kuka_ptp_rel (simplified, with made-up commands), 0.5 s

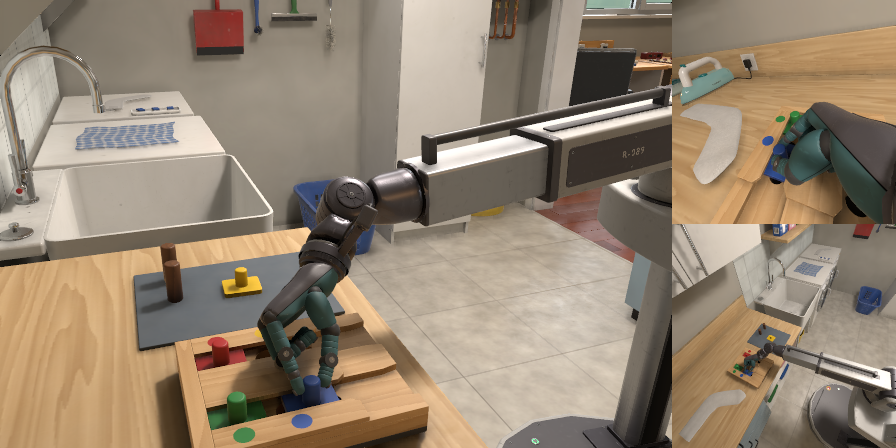R joints -10 85 182 49 -50 -3, 778 290 942, -14 71 -69, 98 17 -3, 0, tips 15 35 121, 16 64 122, 7 33 70, -7 29 64, -17 31 57. Torso joints 632. Base. Camera 874 807 1339, -21 -90 -38, -97 23 0

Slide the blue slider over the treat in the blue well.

PTP_REL {A1 0.14, A2 0.16, A3 18.8, A4 -0.04, A5 -0.21, A6 0.04}
